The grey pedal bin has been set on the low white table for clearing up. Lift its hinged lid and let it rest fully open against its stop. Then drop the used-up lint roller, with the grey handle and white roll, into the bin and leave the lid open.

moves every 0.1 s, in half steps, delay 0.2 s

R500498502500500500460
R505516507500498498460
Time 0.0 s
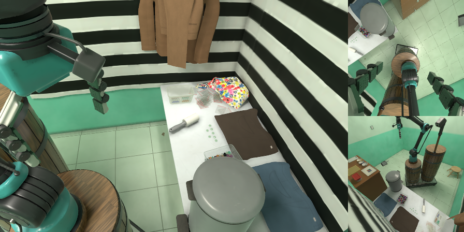C546 R457568306500600500443500418116

R514544514499492496460
R525570523497488492460
R532588528497486490460
R534596530499484490460
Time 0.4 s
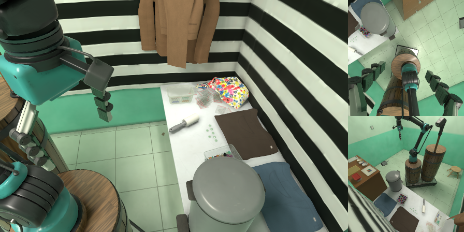C546 R460577308503600499447501415094

R534598532498482488460
R534598532498482488465
R534596532498484488500
R536596532498484488500
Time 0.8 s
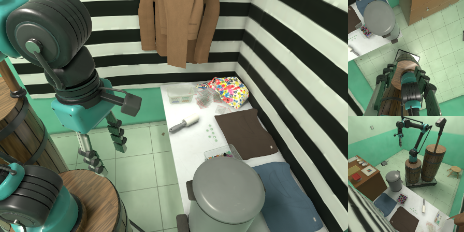C546 R466596314510599498457502410043

R534598532498484488500
R534598532499484490500
R534596532499484490500
R536594532498482488500
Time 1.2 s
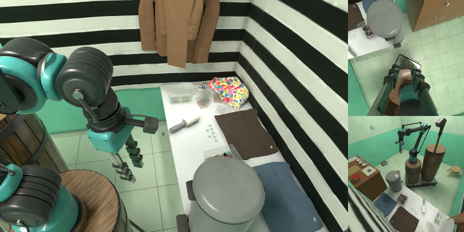C546 R475621322519598498470504405030

R536596532498482488500
R535596534499484490500
R535596534499484490500
R534596532499484490500
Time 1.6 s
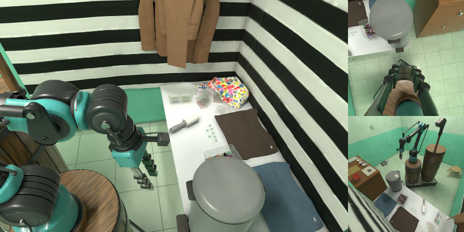C546 R482640328526597499481504402030

R534596530499484490500
R534596530498484488500
R534596530497482490500
R530592526497482490500
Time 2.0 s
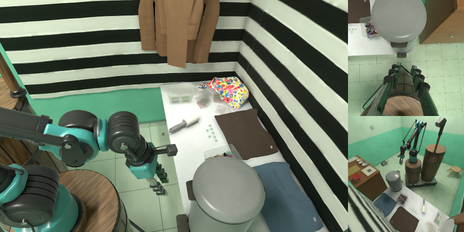C546 R491665335535594501495503400030

R527588523499484490500
R523584519499486492500
R520576518499486494500
R514558512499490496500
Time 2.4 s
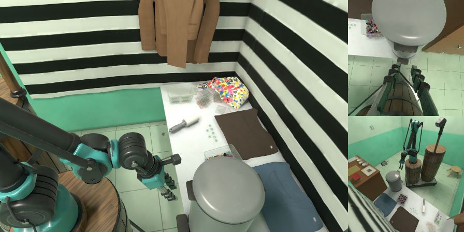C546 R498685340542591504507501400030

R507528505500496498500
R500506500
hold
hold
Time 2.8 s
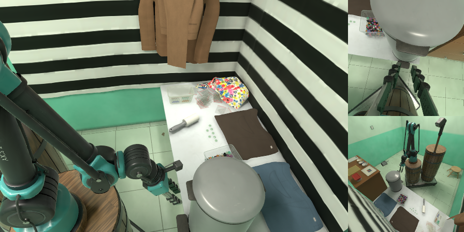C546 R500693342544590505512500401030

hold
hold
R500496500
hold
R498496500
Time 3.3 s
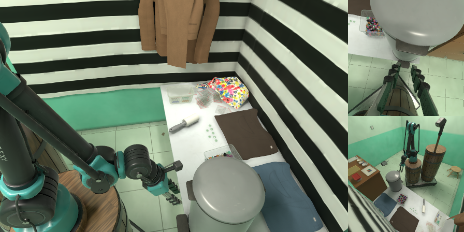C546 R500693342544590505511500401030

hold
hold
R521500503
R539500505
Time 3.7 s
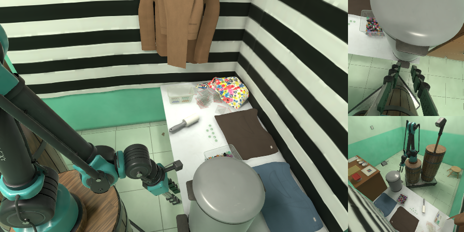C546 R500693342544590505511500401030

R541494505
R531484502
R516472502498500500500
R504460499498500502500
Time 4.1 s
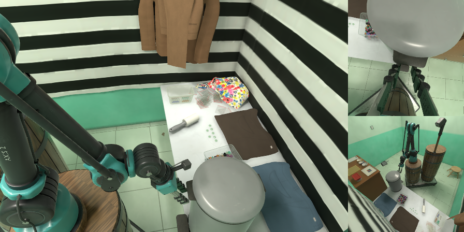C546 R508692343543590505512500401030

R502436500501500504500
R506412501499500508500
R512400502499500510500
R521398503499500510500
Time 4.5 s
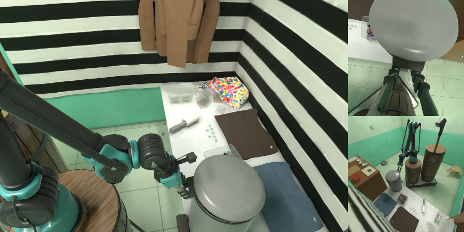C546 R509679343539592504512500401030

R529398502499500508500
R537400505499500508500
R545404506499500510500
R555408507499500510500
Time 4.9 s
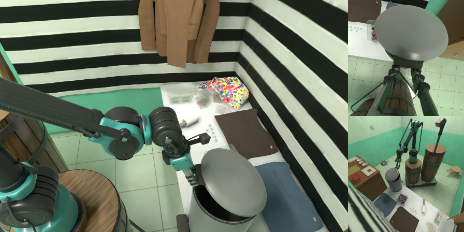C546 R514660343532595504512500401030

R564414508497500510500
R570420509497500510500
R576426510499500510500
R582432510499500510500
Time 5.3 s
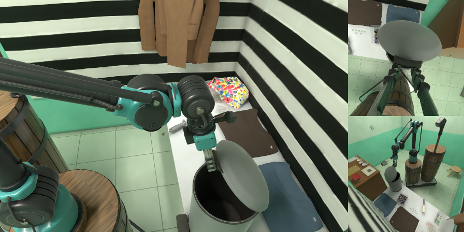C546 R528638345522597502512500401030

R588440511499500510500
R592448510499500510500
R594456512499500510500
R598464512497500510500
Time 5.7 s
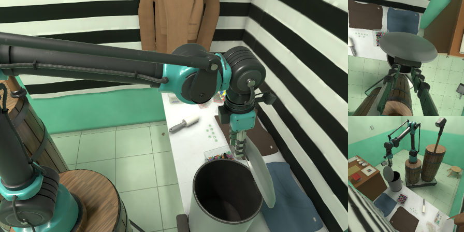C546 R546625347514599502512500401030

R598474512497500510500
R592482512499500510500
R578488510499500508500
R562494508501500504500
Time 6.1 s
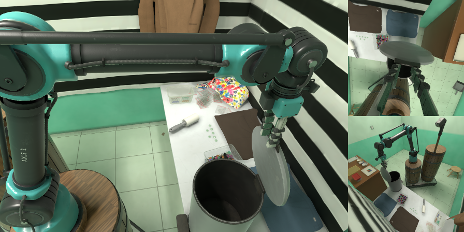C546 R567619350504600500512500401030

R545498504500500502500
R533498502500500502500
R516498502
R504498499500500500500
